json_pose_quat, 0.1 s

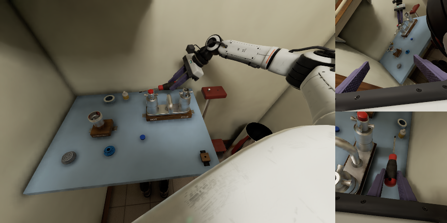R 597 -329 101, 36 53 -77, 92 -33 20, 33. L 205 315 331, 70 -60 -38, -68 -42 -60, 128. Base. Head -30 48. Camera 138 -39 496, 58 -33 -74, -50 -87 0
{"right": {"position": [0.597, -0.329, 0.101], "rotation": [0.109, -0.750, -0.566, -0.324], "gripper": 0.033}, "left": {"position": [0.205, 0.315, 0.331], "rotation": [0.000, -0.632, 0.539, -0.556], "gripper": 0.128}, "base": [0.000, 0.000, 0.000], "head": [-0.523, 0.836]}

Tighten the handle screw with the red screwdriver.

{"right": {"position": [0.583, -0.330, 0.149], "rotation": [0.058, -0.721, -0.612, -0.319], "gripper": 0.028}}
